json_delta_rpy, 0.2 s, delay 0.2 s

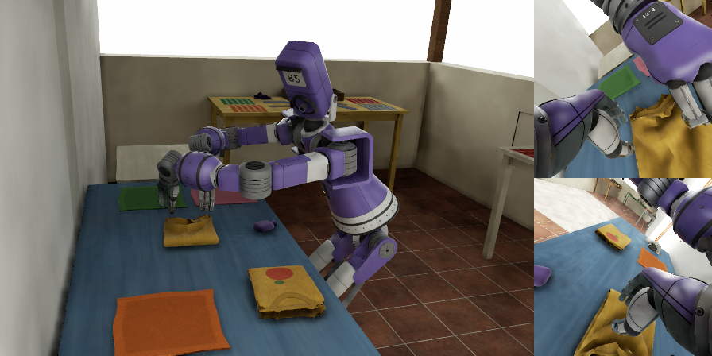R 468 -26 910, 0 -1 -100, 2 100 -1, 36, tips 15 22 125, 21 72 125, 4 72 125, -12 73 121. L 598 -27 911, 1 -4 -100, -8 100 -4, 36, tips 15 -21 124, 21 -73 125, 4 -73 125, -13 -73 122. Base. Camera 721 1536 1560, -27 -91 -32, -96 27 5

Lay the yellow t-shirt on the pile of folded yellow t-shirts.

{"right": {"position": {"x": -0.7, "y": 25.9, "z": -8.4}, "grip": 0.45, "thumb": {"thumb_x": 0.4, "thumb_y": -1.2, "thumb_z": 0.0}, "index": {"index_x": 0.0, "index_y": 1.5, "index_z": 0.0}, "middle": {"middle_x": 0.0, "middle_y": 1.6, "middle_z": 0.0}, "ring": {"ring_x": 0.0, "ring_y": 1.5, "ring_z": 0.0}}, "left": {"position": {"x": 2.4, "y": 23.8, "z": -9.4}, "rotation": {"roll": -0.3, "pitch": 0.4, "yaw": -1.1}, "grip": 0.47, "thumb": {"thumb_x": 0.0, "thumb_y": 2.0, "thumb_z": 0.0}, "index": {"index_x": 0.0, "index_y": -2.4, "index_z": 0.0}, "middle": {"middle_x": 0.0, "middle_y": -1.1, "middle_z": 0.0}, "ring": {"ring_x": 0.0, "ring_y": -2.5, "ring_z": 0.0}}}
